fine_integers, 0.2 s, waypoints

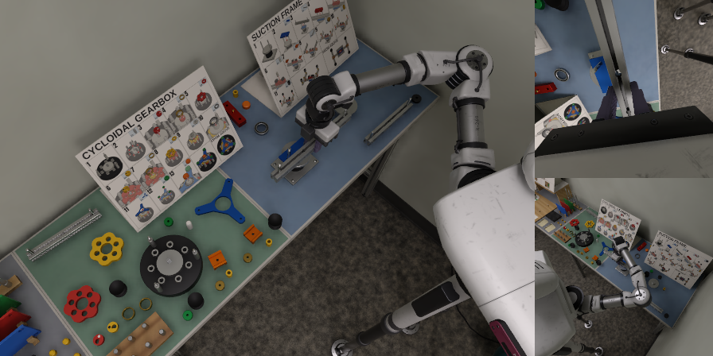R 613 195 180, 0 1 -100, -93 -37 0, 25. Base. Camera 79 569 1227, 41 -19 -89, -39 -92 1
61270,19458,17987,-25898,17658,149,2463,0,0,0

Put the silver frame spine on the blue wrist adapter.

62437,19891,17735,-25895,17658,140,4,0,1,0
